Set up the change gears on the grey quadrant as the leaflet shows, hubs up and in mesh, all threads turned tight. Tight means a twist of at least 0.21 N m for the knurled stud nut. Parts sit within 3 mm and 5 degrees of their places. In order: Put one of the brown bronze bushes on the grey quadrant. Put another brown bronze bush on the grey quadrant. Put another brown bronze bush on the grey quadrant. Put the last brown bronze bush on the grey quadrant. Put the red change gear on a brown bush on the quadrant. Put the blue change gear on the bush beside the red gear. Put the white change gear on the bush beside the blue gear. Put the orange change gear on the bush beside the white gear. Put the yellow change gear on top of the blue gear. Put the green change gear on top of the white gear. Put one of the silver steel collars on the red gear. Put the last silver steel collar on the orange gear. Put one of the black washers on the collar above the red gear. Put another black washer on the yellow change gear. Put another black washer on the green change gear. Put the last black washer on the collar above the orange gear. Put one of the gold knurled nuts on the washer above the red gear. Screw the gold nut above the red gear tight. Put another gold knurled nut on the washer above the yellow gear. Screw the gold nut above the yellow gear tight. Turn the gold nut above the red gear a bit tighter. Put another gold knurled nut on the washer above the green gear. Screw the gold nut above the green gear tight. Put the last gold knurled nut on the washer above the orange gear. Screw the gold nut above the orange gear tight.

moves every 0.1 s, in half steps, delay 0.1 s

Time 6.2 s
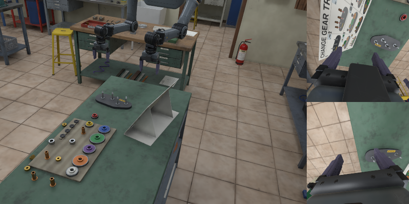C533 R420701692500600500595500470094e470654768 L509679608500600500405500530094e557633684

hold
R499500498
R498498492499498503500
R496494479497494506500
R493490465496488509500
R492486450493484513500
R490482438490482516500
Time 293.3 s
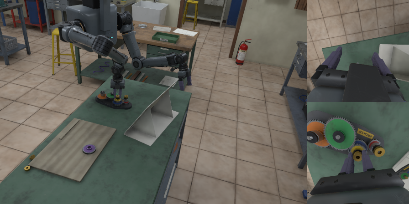C533 R457742629500600500600500495026e443627572 L580726650527594479438500422094e491706702

R500500500500616500500e489522488
R500500500500616500500
R500500500500618500500
R500500500500618500500
R500500500500616500500e488522489
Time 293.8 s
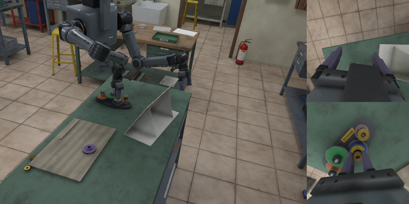C533 R457742629500600500539500408026e440635568 L580726650527594479438500422094e491706703

R500500500500616500500
R501500499500616500500
R501500499500616500500
R501500499500616500500e491516495
R501500499500618500500
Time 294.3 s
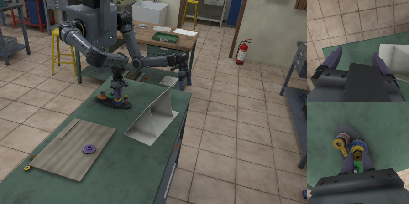C533 R457742629500600500435500424026e436642566 L580726650527594479438500422094e491706702

R501500499500618500500e500502503
R501500499500616500500e503494503
R501500499500616500500
R501500499500618500500e499506501
R501500499500616500500e506492505
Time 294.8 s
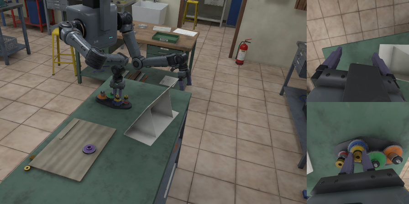C533 R458742629500600500403500526026e435644565 L580726650527594479438500422094e491706702

R500500500500608500510
R500500500500568500500
hold
hold
R500500500500500500500
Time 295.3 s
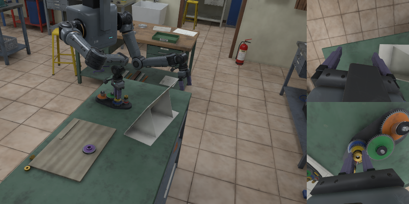C533 R458742629500600500438500578030e435645565 L580726650527594479438500422094e491706702

hold
R499500499500492500500
R499500499500450500500
R500500500500406500500e512476505
R501500501500386500500
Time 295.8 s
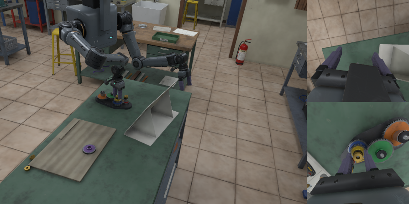C533 R457742629500600500419500559036e435644565 L580726650527594479438500422094e491706702

R500498500500384500500
R500498500500384500500e513472509
R500500500500382500500
R500500500500382500500
R500500500500384500500
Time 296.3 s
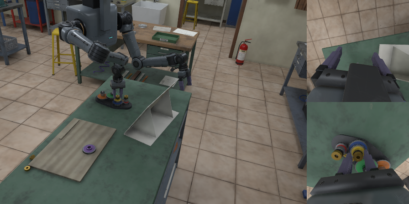C533 R458742629500600500412500453036e439637567 L580726650527594479438500422094e491706702

R500500500500384500500e515472510
R500500500500384500500
R500500500500384500500
R500498500500384500500e515474516
R500500500500384500500
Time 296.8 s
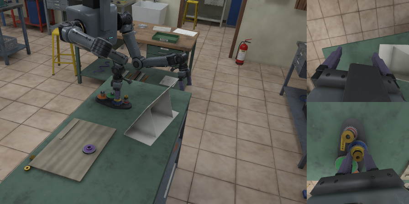C533 R458742629500600500503500400036e442630570 L580726650527594479438500422094e491706702

R500500500500384500500
R500500500500384500500e514468518
R500500500500384500500e506482508
R500500500500384500500e500498500
R500500500501384501500e499496499
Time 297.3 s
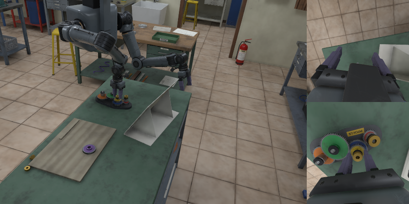C533 R458742629500600500591500459036e445624575 L580726650527594479438500422094e491706702

R501500499500382500500e499502499
R500500500500382500500
R499498501500384500500
R500500500500392500464
R500500500500432500500
